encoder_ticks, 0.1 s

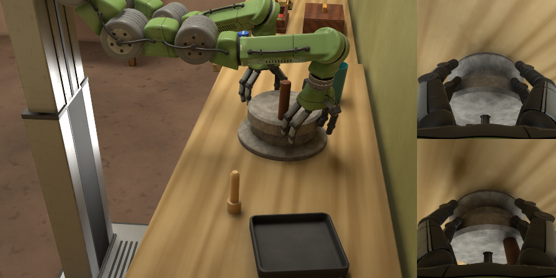R joints 2 38 38 20 144 124 -74, 646 -184 1014, -8 13 -99, -87 -50 1, 101, tips 18 -59 147, 18 59 147, -18 59 147, -18 -59 147. L joints -20 -2 66 45 52 -130 -82, 532 16 1013, 5 -10 -99, 87 49 0, 101, tips 18 59 146, 18 -58 147, -18 -58 147, -18 58 147. Torso joints 825. Base. Camera 482 -1227 1646, -8 84 -54, 100 9 -1
2067,2477,2479,2275,3682,3464,1207,101,18,-59,147,18,59,147,-18,59,147,-18,-59,147,1823,2026,2797,2557,2637,565,1112,101,18,59,146,18,-58,147,-18,-58,147,-18,58,147,825,0,0,2048

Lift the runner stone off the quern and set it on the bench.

2056,2440,2511,2292,3678,3476,1212,102,18,-58,147,18,59,147,-18,59,147,-18,-59,147,1812,2053,2783,2540,2629,575,1116,102,18,59,146,18,-59,147,-18,-59,147,-18,59,147,825,0,0,2048
